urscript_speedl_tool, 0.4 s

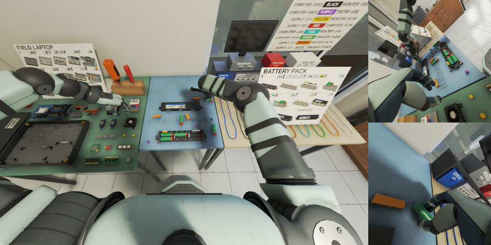R 157 595 548, 0 100 1, 53 0 84, 27, tips 12 20 104, 20 59 105, 5 59 105, -8 34 55. L -275 442 323, 1 100 0, -94 0 -35, 22, tips 13 -22 104, 20 -57 105, 5 -57 105, -8 -34 55. Base. Head 0 58. Camera 607, 0 85 53, 100 0 0

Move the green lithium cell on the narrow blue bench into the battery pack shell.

speedl(in_tool([0.001, 0.001, 0.003, 0.00, 0.00, 0.00]), a=5) # right
rq_move(186) # right
set_thumb([0.002, 0.009, 0.000]) # right
set_index([0.000, -0.008, 0.000]) # right
set_middle([0.000, -0.009, 0.000]) # right
set_ring([0.000, 0.000, 0.000]) # right
speedl(in_tool([0.000, 0.000, 0.000, 0.00, 0.00, 0.00]), a=5) # left
rq_move(184) # left
set_thumb([0.000, 0.000, 0.000]) # left
set_index([0.000, 0.000, 0.000]) # left
set_middle([0.000, 0.000, 0.000]) # left
set_ring([0.000, 0.000, 0.000]) # left
set_base([0.000, 0.000, 0.000])
set_head([0.00, 0.00])
